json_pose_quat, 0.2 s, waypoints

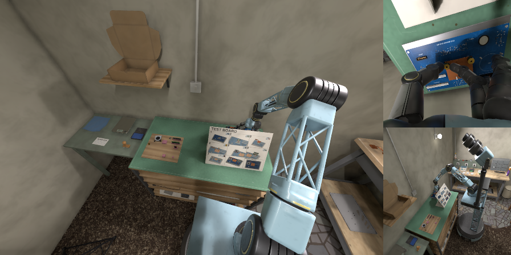R 816 -63 886, 0 1 -100, 18 98 1, 11, tips 0 -19 176, 30 106 171, 0 16 178, -30 106 171. Base. Head 15 48. Camera 16 224 1741, 65 17 -74, 26 -97 0
{"arm": {"position": [0.816, -0.063, 0.886], "rotation": [0.001, -0.093, -0.996, -0.005], "gripper": 0.011, "thumb": [0.000, -0.019, 0.176], "index": [0.030, 0.106, 0.171], "middle": [0.000, 0.016, 0.178], "ring": [-0.030, 0.106, 0.171]}, "base": [0.000, 0.000, 0.000], "head": [0.260, 0.836]}

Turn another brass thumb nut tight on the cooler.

{"arm": {"rotation": [0.003, -0.324, -0.946, -0.002], "gripper": 0.000, "thumb": [0.000, -0.015, 0.175], "index": [0.030, 0.106, 0.170], "middle": [0.000, 0.011, 0.176]}}
